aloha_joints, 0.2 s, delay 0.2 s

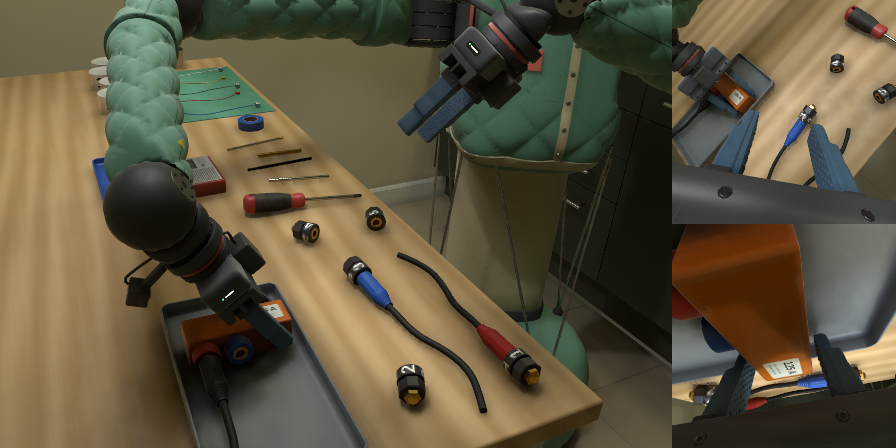R joints 103 50 -115 78 -45 83 -104, 846 -376 29, -29 48 -83, -85 -53 -1, 56. L joints 83 17 -65 104 -93 71 -39, 703 -224 228, 8 -66 -74, -81 39 -44, 48. Torso joints 514. Camera 1427 -209 493, -86 -14 -48, -16 99 1
[1.444, 0.301, -1.139, 1.813, -1.629, 1.243, -0.682, 0.43, 1.799, 0.881, -2.004, 1.353, -0.780, 1.456, -1.814, 0.51, 0.514]

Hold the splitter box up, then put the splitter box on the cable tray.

[1.444, 0.302, -1.139, 1.813, -1.629, 1.243, -0.682, 0.43, 1.860, 0.878, -1.996, 1.313, -0.759, 1.536, -1.806, 0.51, 0.515]
